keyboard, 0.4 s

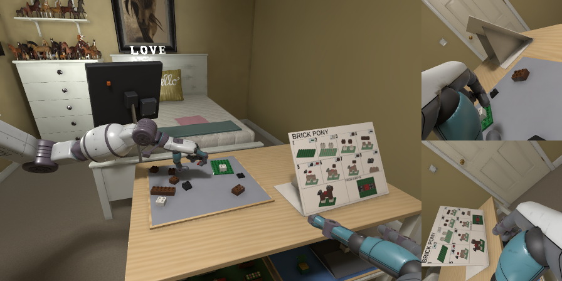R 250 288 272, -15 24 96, 95 31 7, 119, tips 21 -14 152, 30 130 154, 6 130 155. L -68 457 771, 32 93 18, -94 33 -3, 27, tips 24 -25 133, 25 -91 135, 9 -54 93. Base. Camera 541, 0 40 92, 100 0 0

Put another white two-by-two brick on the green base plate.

L> a71 f5 s71 k2 e5 j4 x1
